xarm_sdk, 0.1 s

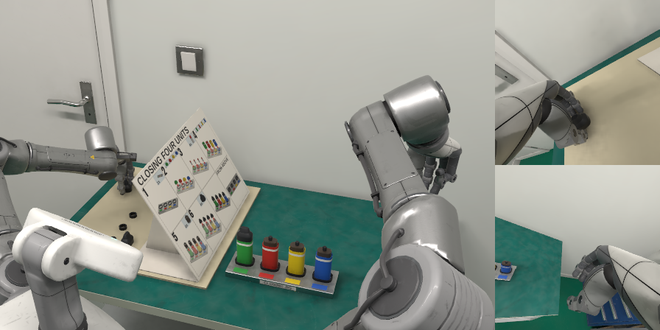R 624 -248 411, 0 0 -100, 100 0 0, 39, tips 14 23 134, 25 78 135, 6 78 135, -11 43 72. L 630 681 25, 0 0 -100, -79 -62 0, 33, tips 14 -26 134, 26 -74 136, 7 -75 136, -11 -43 71. Base. Camera -204 -595 959, 64 59 -50, 68 -73 0
right.set_servo_cartesian([623.9, -247.6, 411.2, -179.8, 0.1, 90.1])
right.set_gripper_position(318)
right.move_thumb(14.1, 23.2, 133.8)
right.move_index(25.3, 78.1, 135.4)
right.move_middle(6.4, 78.2, 135.5)
right.move_ring(-10.8, 43.1, 71.5)
left.set_servo_cartesian([630.3, 681.3, 25.1, 180.0, -0.1, -52.0])
left.set_gripper_position(273)
left.move_thumb(14.4, -25.5, 134.4)
left.move_index(25.7, -74.5, 135.6)
left.move_middle(6.7, -75.5, 135.5)
left.move_ring(-10.7, -43.4, 70.9)
base.move(0.0, 0.0, 0.0)

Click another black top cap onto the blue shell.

right.set_servo_cartesian([623.7, -247.6, 411.3, -179.8, 0.1, 90.1])
right.move_thumb(13.7, 23.1, 133.8)
right.move_index(25.3, 78.0, 135.4)
right.move_middle(6.4, 78.1, 135.4)
right.move_ring(-10.8, 43.1, 71.6)
left.set_servo_cartesian([630.0, 681.5, 25.0, 180.0, -0.1, -52.0])
left.set_gripper_position(193)
left.move_thumb(15.2, -29.5, 134.5)
left.move_index(25.7, -68.3, 135.6)
left.move_middle(6.7, -69.9, 135.6)
left.move_ring(-10.3, -43.0, 71.2)
base.move(0.1, -0.1, 0.0)
